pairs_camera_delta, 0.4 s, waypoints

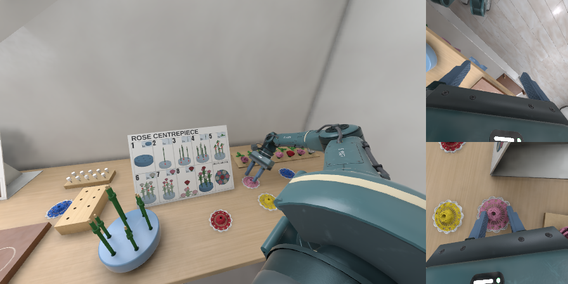R 188 170 703, -49 86 14, -54 -42 73, 42. L -453 295 66, 0 87 50, -73 34 -59, 110. Base. Head -43 30. Camera 524, 0 -87 -49

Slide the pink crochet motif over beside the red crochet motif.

R: position x=-2 y=+12 z=+3 rotation rx=+0.1 ry=+0.0 rz=+0.0 grip=-27 | L: position x=+0 y=-1 z=+1 rotation rx=-0.1 ry=+0.0 rz=+0.0 | base forward=+0 left=+0 turn_left=+0.0 | head pan=+0.1 tilt=+0.0
